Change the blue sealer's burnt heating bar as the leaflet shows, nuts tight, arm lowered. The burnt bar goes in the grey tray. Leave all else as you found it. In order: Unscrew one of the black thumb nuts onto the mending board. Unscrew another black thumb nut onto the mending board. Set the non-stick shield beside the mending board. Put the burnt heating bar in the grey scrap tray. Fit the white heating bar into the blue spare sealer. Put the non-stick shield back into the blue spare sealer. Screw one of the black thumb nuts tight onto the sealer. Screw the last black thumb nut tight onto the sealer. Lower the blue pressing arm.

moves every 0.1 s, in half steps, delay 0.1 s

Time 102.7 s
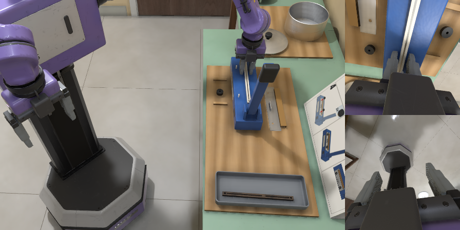C551 R426652362500600500426500432094e346574374 L555725479500600500400500504022e507606504

L547474436
L571490408
L580510394
L580528394
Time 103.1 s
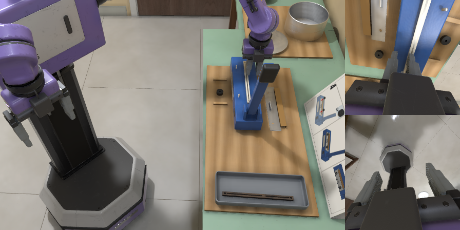C551 R425652362500600500426500432094e346574374 L561720471500600500400500505022e508607499

L564536412
L545534437
L526524460
L513514481
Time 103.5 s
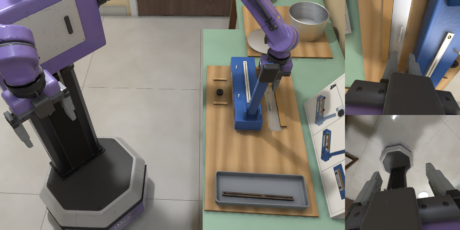C551 R426652362500600500426500432094e346574374 L572725456499600501400499504022e514619487

hold
L503502499
hold
hold
